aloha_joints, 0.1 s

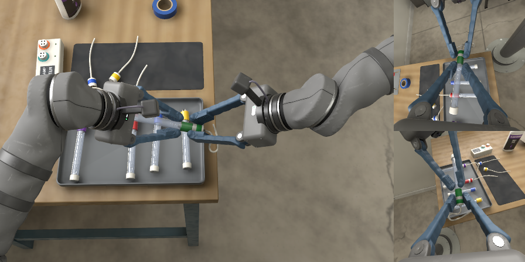R joints 93 36 -112 128 42 -44 -105, 476 48 143, 43 66 -62, 85 -52 4, 18. L joints 61 46 -60 105 -105 87 -108, 498 92 152, -6 -64 -77, -75 54 -39, 13. Camera 168 188 903, 36 -16 -92, -41 -91 0
[1.070, 0.810, -1.047, 1.830, -1.828, 1.526, -1.878, 0.11, 1.626, 0.628, -1.951, 2.228, 0.737, -0.766, -1.831, 0.14]

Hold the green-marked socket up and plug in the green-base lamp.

[1.076, 0.816, -1.045, 1.801, -1.803, 1.540, -1.921, 0.00, 1.618, 0.619, -1.943, 2.217, 0.725, -0.763, -1.829, 0.00]
